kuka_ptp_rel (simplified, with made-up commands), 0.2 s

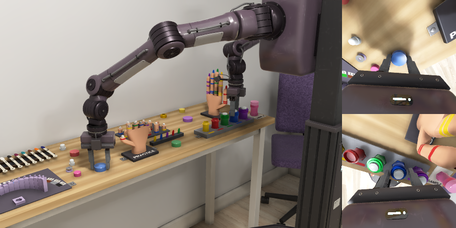R joints 77 24 -105 106 -74 -17 147, 366 -52 824, 0 0 -100, 41 -91 1, 53. L joints 76 70 -120 51 -51 21 39, 388 648 776, 0 0 -100, -66 -75 0, 43. Torso joints 756. Base. Camera -686 1259 1364, 71 -63 -31, -66 -75 -1

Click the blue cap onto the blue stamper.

R: PTP_REL {A1 2.07, A2 -0.03, A3 -0.77, A4 1.38, A5 0.01, A6 1.49, A7 0.50}
L: PTP_REL {A1 2.25, A2 1.57, A3 0.02, A4 1.82, A5 -1.88, A6 -1.16, A7 -0.85}
L: GRIP(31.9)
